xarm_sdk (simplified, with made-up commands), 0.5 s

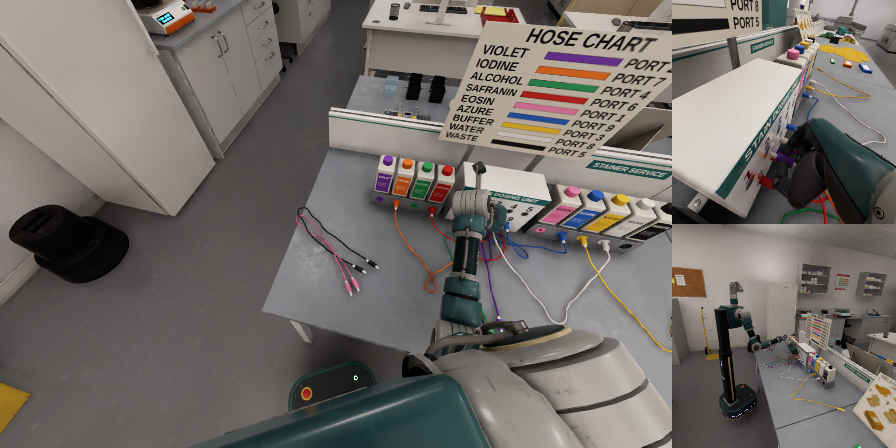R 433 -566 902, 44 -21 -87, -43 -90 0, 1, tips 19 35 106, 18 57 108, 6 45 63, -10 43 56, -22 42 50. Base. Head -15 56. Camera 121 -23 1514, 54 -14 -83, -26 -97 0
arm.set_servo_cartesian([433.1, -565.8, 901.8, 179.9, -29.0, -25.7])
arm.set_gripper_position(12)
arm.move_thumb(19.0, 35.0, 106.1)
arm.move_index(18.4, 57.4, 107.5)
arm.move_middle(6.5, 45.5, 62.7)
arm.move_ring(-10.1, 43.4, 55.7)
arm.move_little(-22.0, 41.9, 50.5)
base.move(0.0, 0.0, 0.0)
head.move(-15.0, 56.1)

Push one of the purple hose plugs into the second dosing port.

arm.set_servo_cartesian([411.8, -552.9, 903.8, 179.9, -28.9, -25.7])
arm.set_gripper_position(0)
arm.move_thumb(19.1, 41.0, 103.1)
arm.move_index(19.4, 49.3, 102.5)
arm.move_middle(6.5, 45.5, 61.7)
arm.move_ring(-10.0, 42.9, 55.7)
arm.move_little(-21.5, 41.7, 50.8)
